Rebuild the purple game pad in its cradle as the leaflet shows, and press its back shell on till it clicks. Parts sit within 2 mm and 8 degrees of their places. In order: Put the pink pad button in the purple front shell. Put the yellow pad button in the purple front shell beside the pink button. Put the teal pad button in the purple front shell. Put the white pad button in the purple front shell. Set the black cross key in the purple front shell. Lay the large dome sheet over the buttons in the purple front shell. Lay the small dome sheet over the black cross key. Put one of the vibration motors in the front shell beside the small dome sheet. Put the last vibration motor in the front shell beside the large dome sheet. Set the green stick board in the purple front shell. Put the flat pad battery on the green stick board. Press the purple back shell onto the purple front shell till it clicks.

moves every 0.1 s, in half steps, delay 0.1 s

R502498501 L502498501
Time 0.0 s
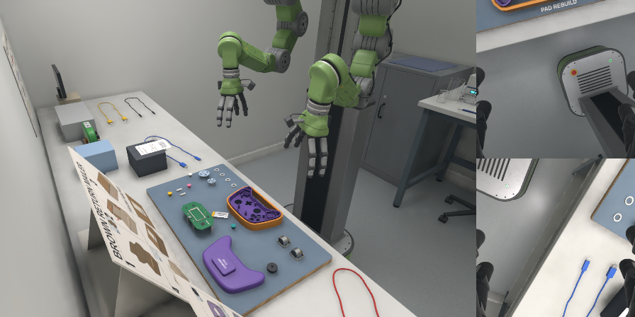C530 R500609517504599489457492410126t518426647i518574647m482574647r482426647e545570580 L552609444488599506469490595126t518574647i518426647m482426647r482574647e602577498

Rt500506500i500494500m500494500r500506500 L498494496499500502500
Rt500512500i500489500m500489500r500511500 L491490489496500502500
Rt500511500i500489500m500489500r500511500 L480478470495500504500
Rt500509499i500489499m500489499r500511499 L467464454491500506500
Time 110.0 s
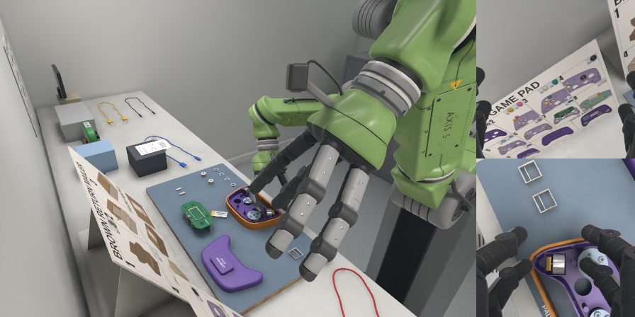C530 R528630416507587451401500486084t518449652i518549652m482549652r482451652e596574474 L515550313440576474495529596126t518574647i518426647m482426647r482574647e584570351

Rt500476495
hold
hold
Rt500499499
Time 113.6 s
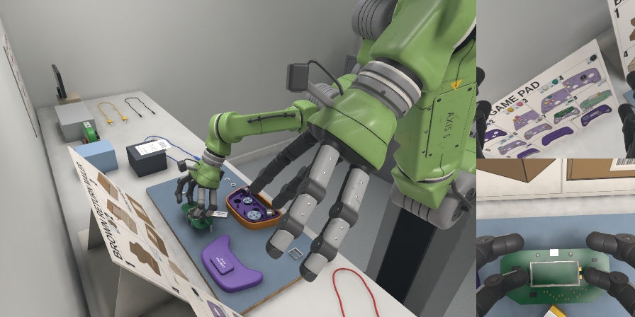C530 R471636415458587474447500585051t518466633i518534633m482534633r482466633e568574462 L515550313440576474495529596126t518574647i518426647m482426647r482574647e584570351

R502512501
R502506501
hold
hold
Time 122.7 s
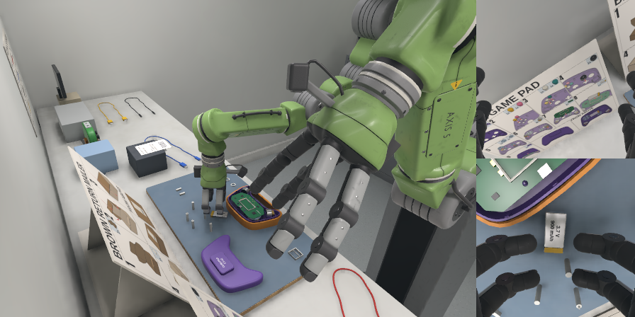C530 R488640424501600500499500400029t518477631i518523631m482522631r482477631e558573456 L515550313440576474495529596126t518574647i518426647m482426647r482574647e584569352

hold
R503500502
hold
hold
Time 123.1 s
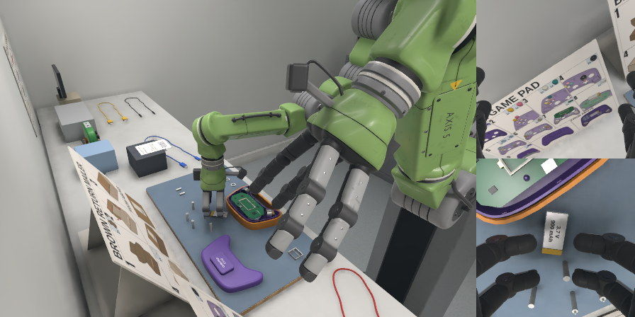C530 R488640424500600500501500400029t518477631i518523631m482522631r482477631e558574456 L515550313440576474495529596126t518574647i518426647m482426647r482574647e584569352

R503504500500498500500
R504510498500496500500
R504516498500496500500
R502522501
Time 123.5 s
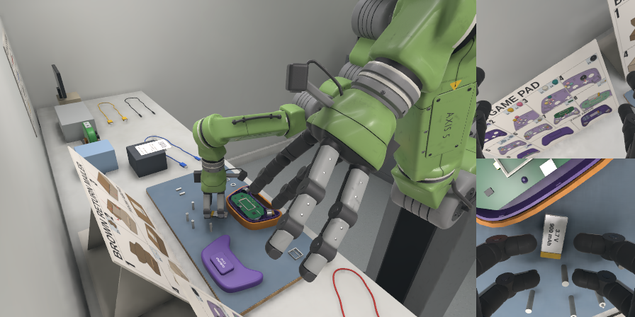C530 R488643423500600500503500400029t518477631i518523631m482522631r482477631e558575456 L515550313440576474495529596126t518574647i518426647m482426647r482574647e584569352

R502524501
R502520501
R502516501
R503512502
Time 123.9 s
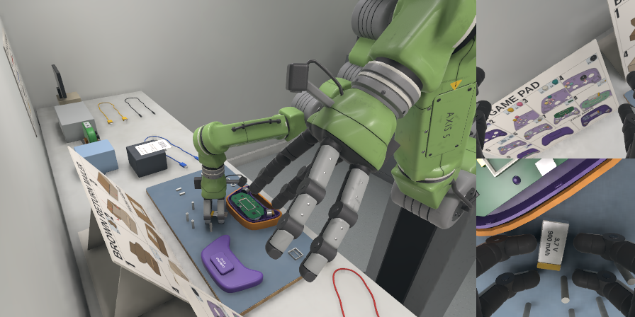C530 R488648423500600500503500400029t518477631i518523631m482522631r482477631e558576456 L515550313440576474495529596126t518574647i518426647m482426647r482574647e584569352

hold
R502504501
hold
hold
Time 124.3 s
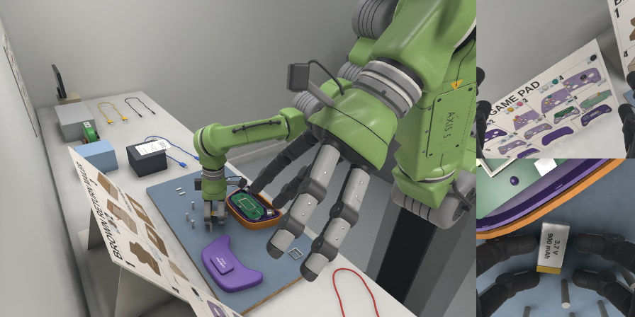C530 R488648423500600500503500400029t518477631i518523631m482522631r482477631e558576456 L515550313440576474495529596126t518574647i518426647m482426647r482574647e584570352

Rt500505500i500495500m500495500r500505500
hold
Ri500495500m500495500r500505500
Rt500499500i500499500m500499500r500501500
Rt500501499i500496498m500496498r500504498
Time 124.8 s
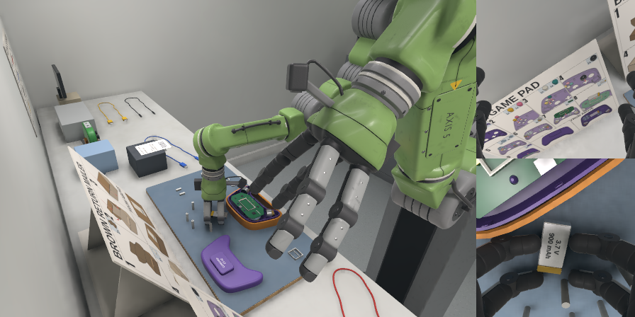C530 R488648423500600500503500400021t518481630i518518630m482518630r482482630e558576456 L515550313440576474495529596126t518574647i518426647m482426647r482574647e584570352

hold
hold
Rt500502500m500498500r500502500
R503500502i500497500
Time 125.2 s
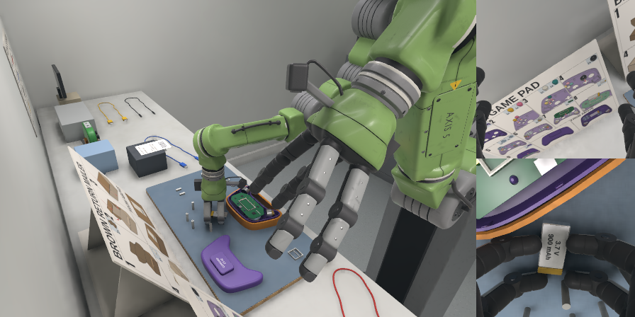C530 R488648423500600500503500400018t518482629i518516629m482514629r482485629e558576456 L515550313440576474495529596126t518574647i518426647m482426647r482574647e584569352

Rt500502500m500499500r500501500
Rt500503500m500498500r500502500
R503496502i500496499
R502486501
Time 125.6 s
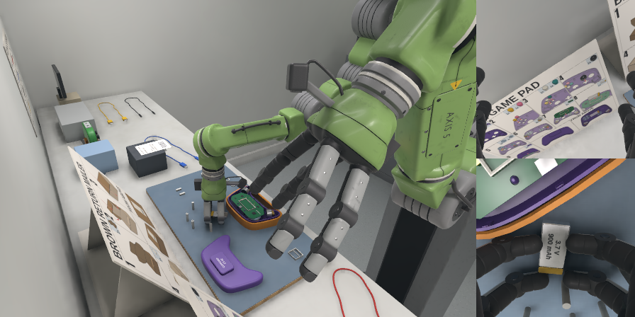C530 R488648423500600500503500400018t518483630i518516630m482513629r482487629e558576456 L515550313440576474495529596126t518574647i518426647m482426647r482574647e584569352

R503472502499504502500i500497499
R509458504500508500500t500501500i500499500m500503501r500497501
R520452507500520500500
R530450510500534500500
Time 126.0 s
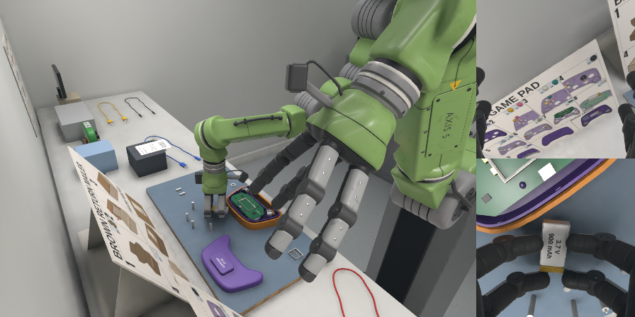C530 R490640424500600500495500400018t518483631i518517631m482514629r482485629e561574457 L515550313440576474495529596126t518574647i518426647m482426647r482574647e584569352

R541456512500544500500e531496512
R547464514498552499500e537500514
R550478516500558497500e538502515
R550490516501560498500
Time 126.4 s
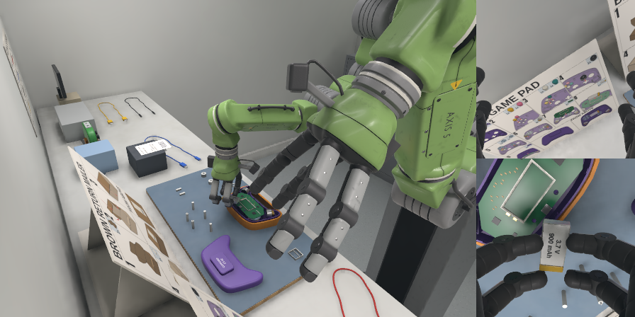C530 R499632426499600499459499409018t518483631i518517631m482515630r482484630e569574460 L515550313440576474495529596126t518574647i518426647m482426647r482574647e584569352

R547504514501556498500
R542516513500550500500
R533522512498540499500
R523522509500526497500
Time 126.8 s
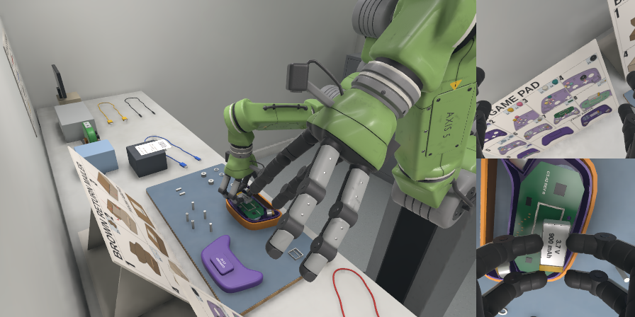C530 R508635429500600500428500430018t518483631i518517631m482515630r482484630e578576464 L515550313440576474495529596126t518574647i518426647m482426647r482574647e584569352

R512514504500514500500
R506506502
R503500502500500500500
hold
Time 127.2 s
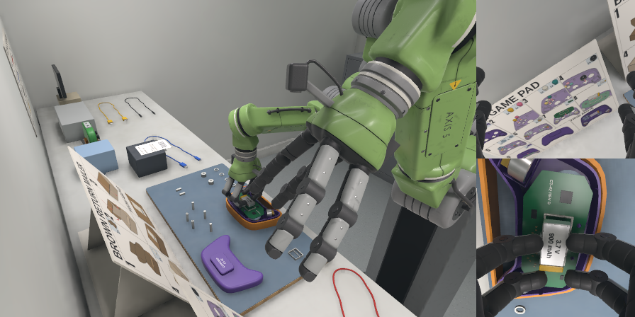C530 R510637430500600500424500435018t518483631i518517631m482515630r482484630e579576464 L515550313440576474495529596126t518574647i518426647m482426647r482574647e584569352

hold
R500506500500502500500
R499512502
R499512502500502500500
R502508501
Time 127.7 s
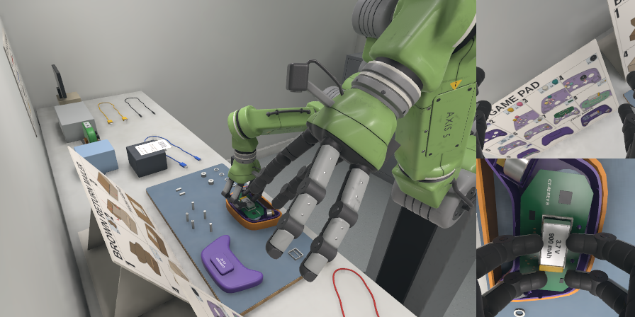C530 R509639430500600500423500436018t518483631i518517631m482515630r482484630e578577464 L515550313440576474495529596126t518574647i518426647m482426647r482574647e584569352

hold
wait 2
Rt500501500i500499500
Rt500499500i500499500
Ri500501500m500501500r500499500
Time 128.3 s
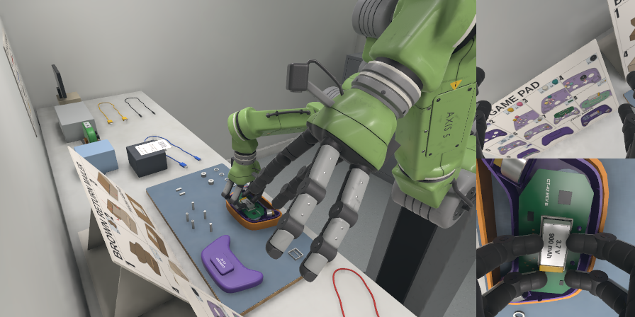C530 R509640429500600500423500436018t518483631i518517631m482515630r482484630e578577464 L515550313440576474495529596126t518574647i518426647m482426647r482574647e584569352

Rt500498500i500502500m500502500r500498500
Rt500497500i500503500m500503500r500497500
Rt500496500i500504500m500504500r500496500
Rt500495500i500506500m500504500
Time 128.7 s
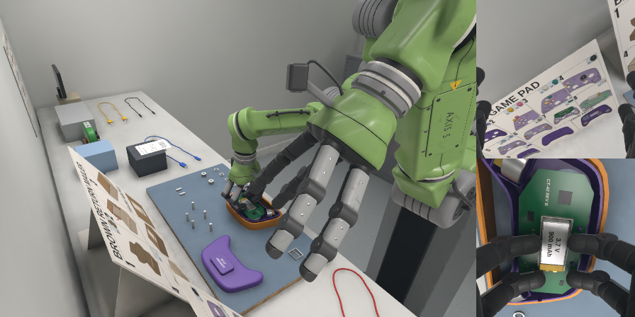C530 R509640429500600500423500436023t518480630i518518630m482518630r482481630e578577464 L515550313440576474495529596126t518574647i518426647m482426647r482574647e584569352

Ri500506501
Rt500499500i500503501
Rm500501500r500499500
Ri500499500m500501501r500499501
hold
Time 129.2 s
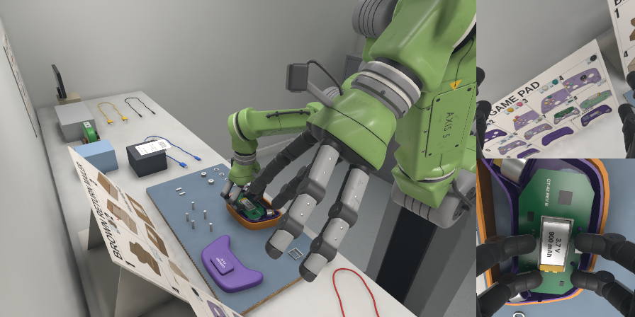C530 R509640429500600500423500436029t518477630i518523631m482522631r482479631e579577464 L515550313440576474495529596126t518574647i518426647m482426647r482574647e584569352

hold
R502492501t500495500i500505500m500506500r500494500
R500484500t500492501i500508500m500509500r500491500
R499472492
R495462479500502500500t500496500
R487454456500504500500
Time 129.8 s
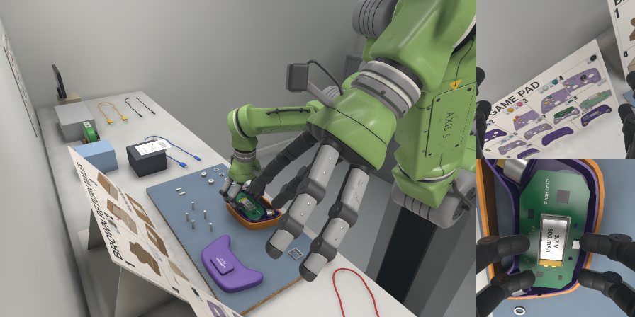C530 R509635428500600500423500436044t518470631i518530631m482529631r482471631e577574463 L515550313440576474495529596126t518574647i518426647m482426647r482574647e584569352

R483452435500506500500
R478454418500506500500
R477458406500508500500
R475464402498508499500
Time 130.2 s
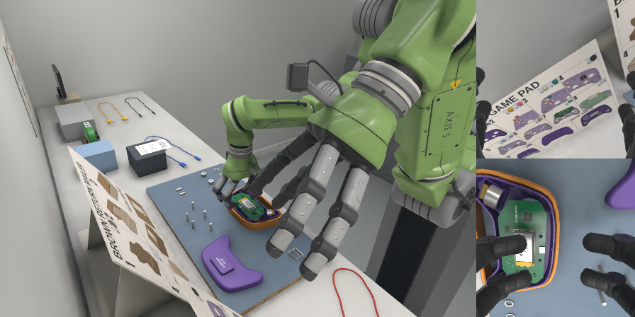C530 R505626413500600501420500439045t518469631i518530631m482530631r482470631e568567453 L515550313440576474495529596126t518574647i518426647m482426647r482574647e584569352

R475472402497508500500
R473482404499506502500
R475492405499506502500
R476498414497506500500
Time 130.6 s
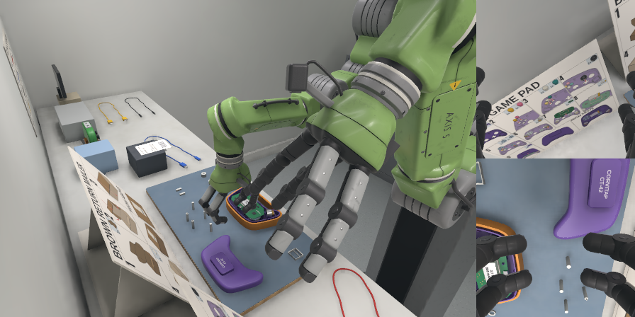C530 R499621391501600501417501444045t518469631i518531631m482530631r482470631e557558438 L515550313440576474495529596126t518574647i518426647m482426647r482574647e584569352

R481498427496506502500
R488498449498504503500
R491500471499504502500
R498500489
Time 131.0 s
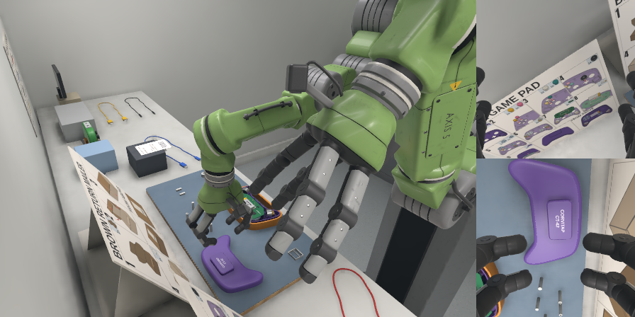C530 R495621376501600501415501448045t518469631i518531631m482530631r482470631e551551429 L515551313440576474495529596126t518574647i518426647m482426647r482574647e584569352

R500498500
hold
hold
R500500503
